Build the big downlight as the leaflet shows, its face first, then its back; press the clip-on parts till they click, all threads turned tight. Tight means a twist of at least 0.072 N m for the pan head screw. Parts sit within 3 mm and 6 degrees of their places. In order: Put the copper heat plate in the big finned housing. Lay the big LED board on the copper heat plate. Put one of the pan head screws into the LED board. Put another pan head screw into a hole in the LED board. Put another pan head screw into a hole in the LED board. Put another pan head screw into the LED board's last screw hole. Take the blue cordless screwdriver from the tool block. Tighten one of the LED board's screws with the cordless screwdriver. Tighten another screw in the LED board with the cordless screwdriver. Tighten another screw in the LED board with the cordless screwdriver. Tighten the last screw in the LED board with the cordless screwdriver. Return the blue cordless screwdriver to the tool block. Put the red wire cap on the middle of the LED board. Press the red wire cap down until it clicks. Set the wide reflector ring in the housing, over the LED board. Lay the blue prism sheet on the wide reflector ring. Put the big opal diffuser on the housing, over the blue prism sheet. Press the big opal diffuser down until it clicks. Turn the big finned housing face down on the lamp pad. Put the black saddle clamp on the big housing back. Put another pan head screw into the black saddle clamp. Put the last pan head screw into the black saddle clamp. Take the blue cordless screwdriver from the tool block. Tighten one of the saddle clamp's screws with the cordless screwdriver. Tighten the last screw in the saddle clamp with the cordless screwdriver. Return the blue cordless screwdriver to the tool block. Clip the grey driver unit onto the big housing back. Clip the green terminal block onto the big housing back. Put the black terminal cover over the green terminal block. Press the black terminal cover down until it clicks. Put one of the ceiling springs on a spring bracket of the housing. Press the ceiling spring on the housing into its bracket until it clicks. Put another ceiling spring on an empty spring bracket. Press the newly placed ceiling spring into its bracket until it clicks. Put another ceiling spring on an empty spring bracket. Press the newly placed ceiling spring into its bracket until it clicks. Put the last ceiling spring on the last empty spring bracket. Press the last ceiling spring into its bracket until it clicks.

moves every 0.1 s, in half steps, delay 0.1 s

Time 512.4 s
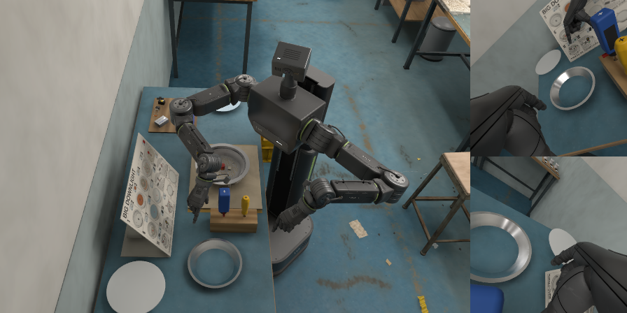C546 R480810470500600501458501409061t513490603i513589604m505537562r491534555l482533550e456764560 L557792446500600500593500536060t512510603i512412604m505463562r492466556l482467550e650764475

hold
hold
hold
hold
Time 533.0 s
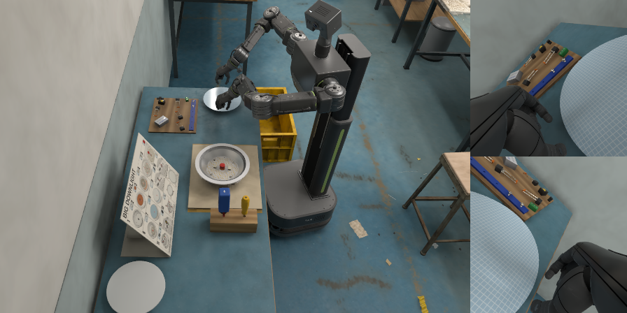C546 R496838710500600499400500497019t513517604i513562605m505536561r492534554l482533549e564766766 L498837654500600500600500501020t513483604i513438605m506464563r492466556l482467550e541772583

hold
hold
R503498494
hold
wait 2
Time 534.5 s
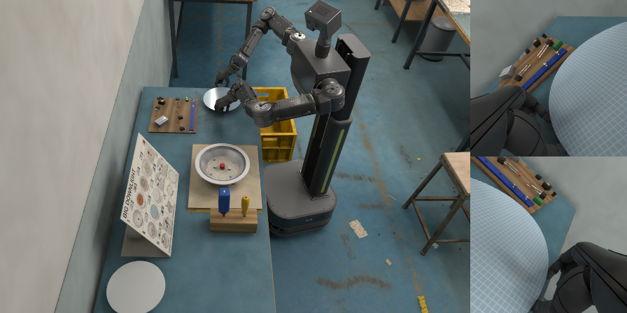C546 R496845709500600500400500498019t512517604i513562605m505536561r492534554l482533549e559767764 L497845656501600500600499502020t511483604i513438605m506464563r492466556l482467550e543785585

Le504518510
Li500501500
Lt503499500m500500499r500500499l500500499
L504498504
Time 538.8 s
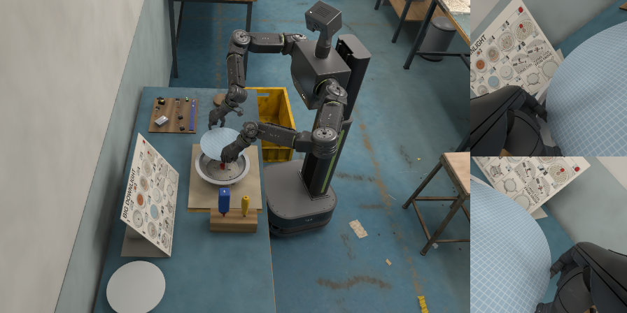C546 R491817590500600501405500468021t508516604i512563605m505536561r492534554l482533549e517753669 L507818542500600501595499533021t509483604i511437605m506464561r492466554l482467549e598758517

R504514411499492501500e525570424 L508514424499494501500
R503520429e523574441 L508518441500496500500e511506497
R503524452e521560459 L506522463500496500500
R503520475497496500500e513540476 L503516483e500502500
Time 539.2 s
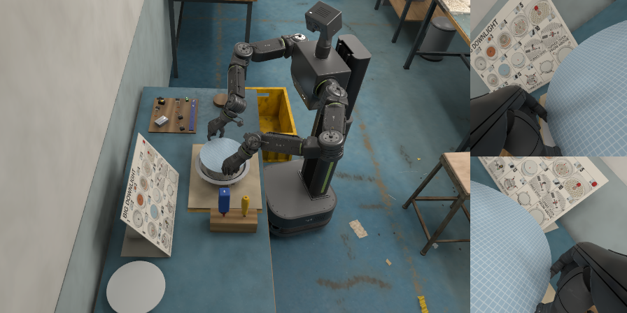C546 R491820576500600501406500465021t508516604i512563605m505536561r492534554l482533549e520764659 L509821529500600501593500536021t509483604i511437605m506464561r492466554l482467549e602759517

Re507520487 L503510497
R504504496
R504498499499500501500
hold
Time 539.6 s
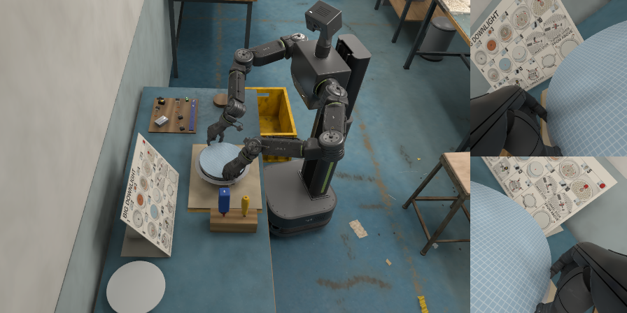C546 R490822574500600500407500464021t508516604i512563605m505536561r492534554l482533549e521766658 L509823527500600501593500537021t509483604i511437605m506464561r492466554l482467549e602759516

R504498499
R504498499 L499498507
R504502499 L497500508
R503504500e503518497 L496502510
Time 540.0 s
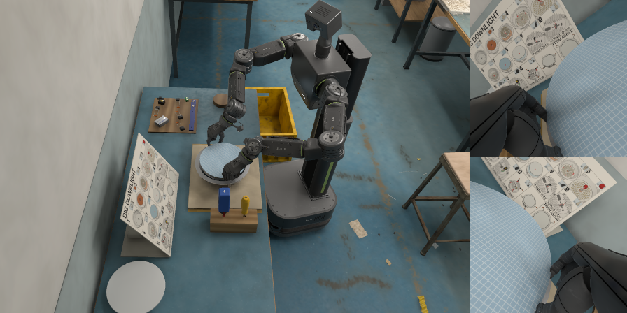C546 R490822574499600500407499465021t508516604i512563605m505536561r492534554l482533549e521766658 L509824527500600501593500537021t509483604i511437605m506464561r492466554l482467549e602760516

R503506500e503524500 L497504511
R504506499e504528496 L499506510
R504506499e504518496 L499504510
L500502508
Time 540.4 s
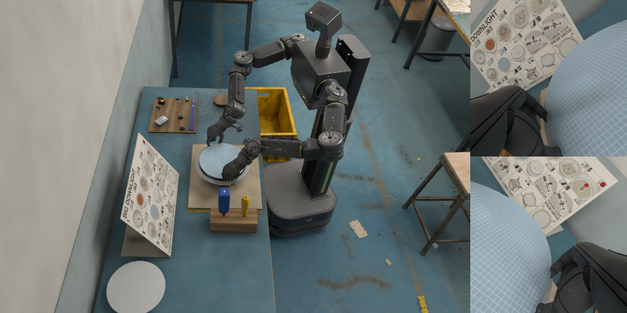C546 R490824574499600500406500465021t508516604i512563605m505536561r492534554l482533549e521770658 L509825527500600500593500537021t508483604i511437605m506464561r492466554l482467549e601760517

R504502499 L500500508
hold
hold
hold
L500498506
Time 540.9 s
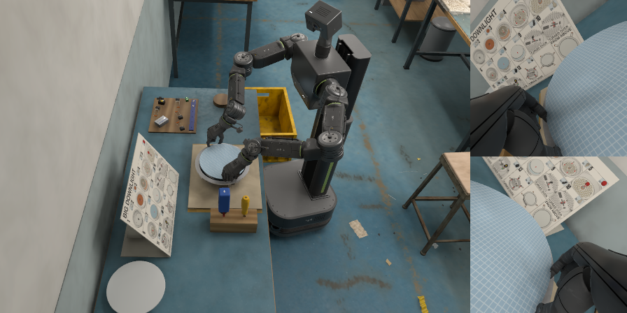C546 R490824574499600500406499465021t508516604i512563605m505536561r492534554l482533549e521770658 L509825527500600500593500537021t508483604i511437605m506464561r492466554l482467549e601760517

R504496501 L501498504
R503496503 L501498501
R503496506 L503498500
R500498506 L503498500
R499498507 L503498500
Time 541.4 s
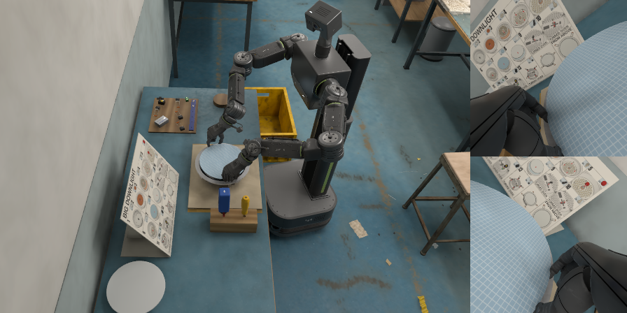C546 R490824575499600500407499464021t510516604i512563605m505536561r492534554l482533549e521770659 L509825526500600501593500536020t510483604i512437605m506464561r492466554l482467549e602760517

R499498507 L504498499t503500500i501501500
R500496508t502499500i500501500m500500501 L503498497t502502500i500499500m500500501r500500501l500500501
R500496508t502497500i500502500m500500502r500500501l500500501 L503496497i500498500m500500502
R500494508 L503494497t501503500
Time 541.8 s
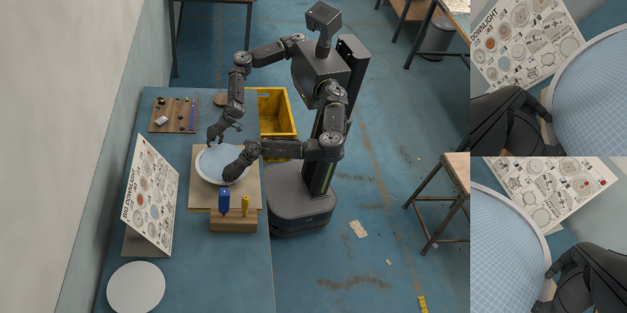C546 R490824575499600500407499464021t512516604i513563605m505536561r492534555l482533549e520770660 L509825526500600501593500536022t512484604i513437605m506464562r492466555l482467549e602760516

R500490506 L503490500r500500501
R501486504 L503486500
R501486504 L503486503
hold
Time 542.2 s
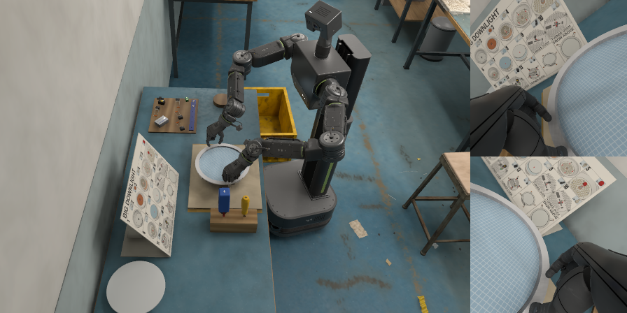C546 R490823576499600500407499464024t513514604i513564605m505536562r492534555l482533550e520769660 L509824525500600501593500537024t513486604i512436605m506464563r492466556l482467550e603760516

hold
hold
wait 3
R500498506
R501498507
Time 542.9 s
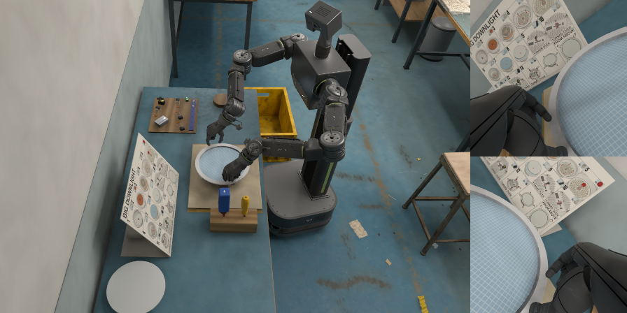C546 R490822576499600500407499464024t513514604i513564605m505536562r492534555l482533550e520769660 L509823525500600501593500537024t513486604i512436605m506464563r492466556l482467550e603760516

hold
hold
hold
R487482518504502501500t500502500i500499500 L487488510500504500500t500498500i500502500
R473464538510506504500 L469478520500510500500i500501500m500500499
